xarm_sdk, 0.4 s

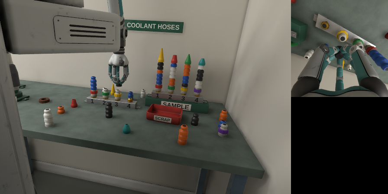R 478 317 989, 1 0 -100, -12 99 0, 17, tips 0 -15 146, 14 -4 146, 10 13 146, -10 15 146, -17 -5 146. Base. Camera -85 -428 1231, 68 65 -33, 70 -71 6
arm.set_servo_cartesian([477.8, 316.7, 989.1, 179.9, 0.5, -173.3])
arm.set_gripper_position(93)
arm.move_thumb(0.0, -15.1, 145.9)
arm.move_index(14.1, -4.2, 145.5)
arm.move_middle(9.5, 13.2, 145.9)
arm.move_ring(-10.2, 15.5, 146.2)
arm.move_little(-17.4, -5.4, 146.0)
base.move(0.0, 0.0, 0.0)

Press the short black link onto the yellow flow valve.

arm.set_servo_cartesian([451.5, 292.3, 984.6, 180.1, 0.2, -177.7])
arm.set_gripper_position(205)
arm.move_thumb(0.0, 20.7, 115.4)
arm.move_index(-27.9, 8.8, 101.5)
arm.move_middle(-17.8, -25.5, 97.4)
arm.move_ring(16.8, -24.5, 98.2)
arm.move_little(27.6, 9.1, 98.6)
base.move(0.1, 0.0, 0.0)
